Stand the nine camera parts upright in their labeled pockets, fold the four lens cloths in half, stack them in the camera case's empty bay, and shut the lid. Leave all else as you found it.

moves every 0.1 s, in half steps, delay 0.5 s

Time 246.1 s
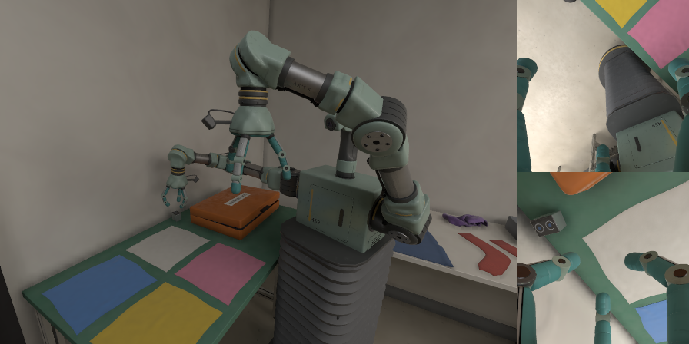C516 R407619514488599503498502400055t500464646i530518647m469518646e473577547 L499539377500600500434500575142t500582647i571459647m429459647e563509371

R496554521
R500542508500502500500
R500530503
R500514500
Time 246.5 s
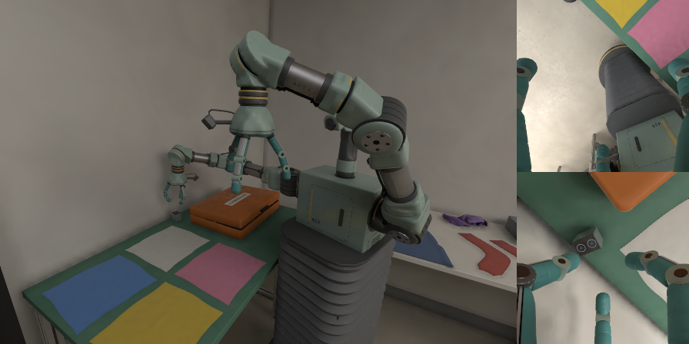C516 R401623532491599504480502402056t500464646i531518647m469518646e474578549 L499539377500600500434500575142t500582647i571459647m429459647e563509371

hold
hold
hold
R504500498
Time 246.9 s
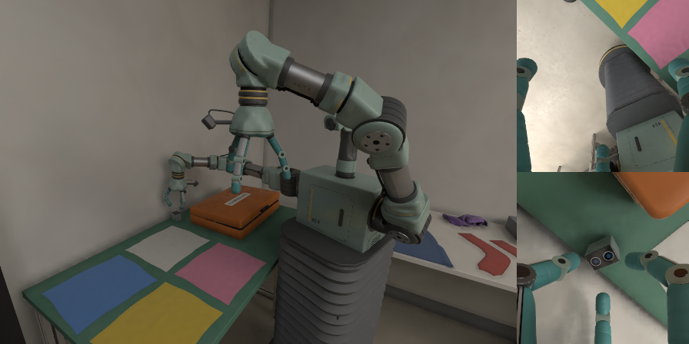C516 R400633538491599505476503403056t500464646i531518647m469518646e475579549 L499539377500600500434500575142t500582647i571459647m429459647e563509371

R503504500
R503510500
R501516501
R501522499
R500526500
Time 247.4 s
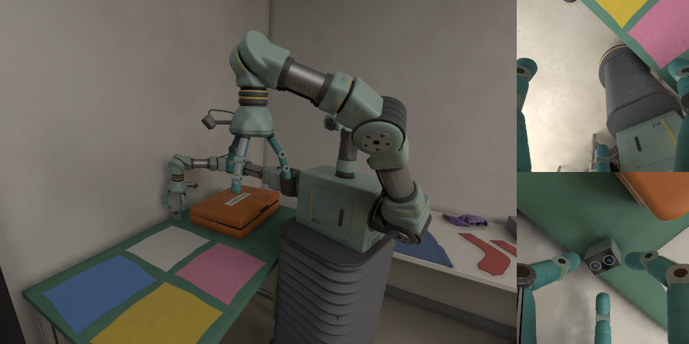C516 R399636538491599505476503403056t500464646i531518647m469518646e474579549 L499539377500600500434500575142t500582647i571459647m429459647e563509371

R500526500
R500526500
R501524499
R501520499
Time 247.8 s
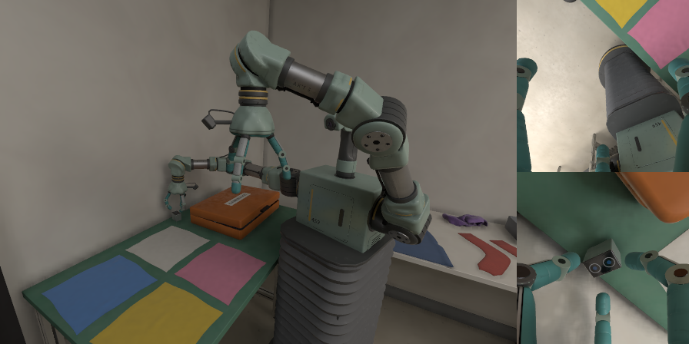C516 R399637538491599505476503403056t500464646i531518647m469518646e474579549 L499539377500600500434500575142t500582647i571459647m429459647e563509371

R501512499
R503506500
R503502500
hold
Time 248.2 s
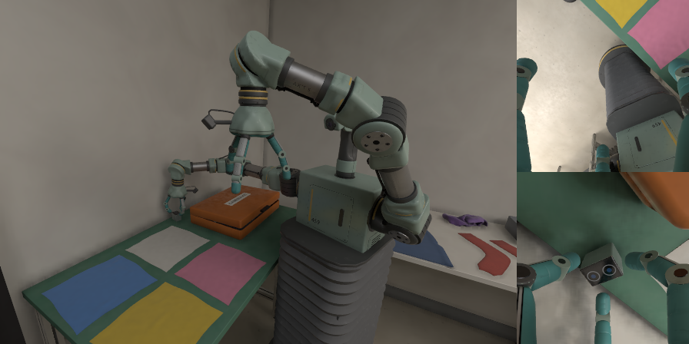C516 R399642538491599505476503403056t500464646i531518647m469518646e474580548 L499539377500600500434500575142t500582647i571459647m429459647e563509371

hold
hold
Rt500503500i496498500m503498500
Rt500504500m504498500
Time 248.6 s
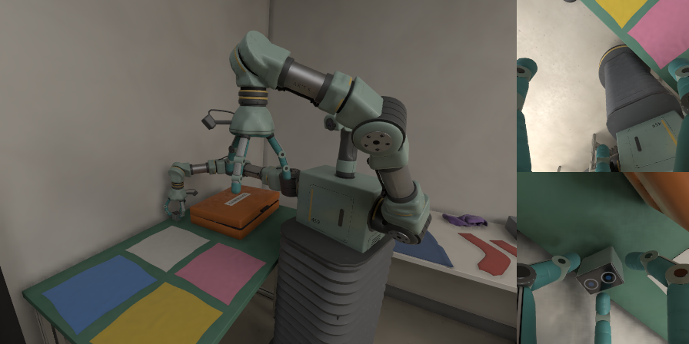C516 R398646538491599505476503403056t500464646i531518647m469518646e473580548 L499539377500600500434500575142t500582647i571459647m429459647e563509371

Rt500504500i496498500m504498500
Rt500504500i496498500m504498500
Rt500504500i496498500m504498500
Rt500504500i496497500m504498500
Rt500504500i496497500m504498500
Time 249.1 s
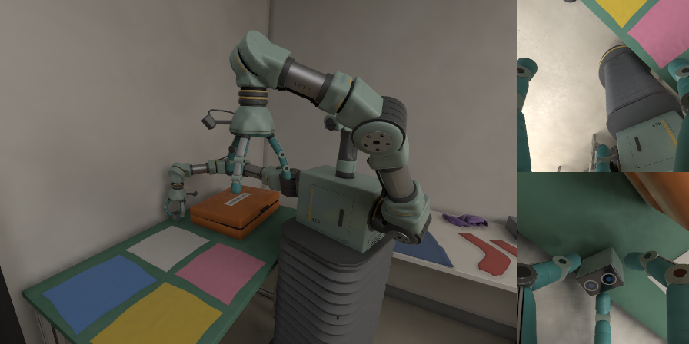C516 R398646538491599505476503403052t500465646i529517647m470517646e473580548 L499539377500600500434500575142t500582647i571459647m429459647e563509371

Rt500504500i496497500m504497500
Rt500504500i496498500m501499500
Rt500504500i500501500m499500500
Rt500503499i495497498m505497498
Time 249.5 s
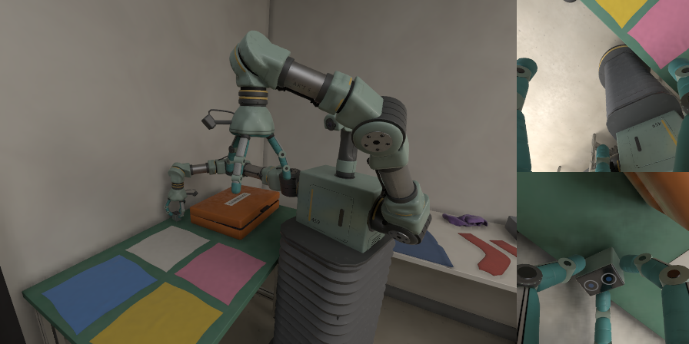C516 R398646538491599505476503403042t500471646i524514647m475515646e473580548 L499539377500600500434500575142t500582647i571459647m429459647e563509371

Rt500506497i490494495m512493495
Rt500509496i486491493m517490493
Ri488493494m514491494
Ri489495495
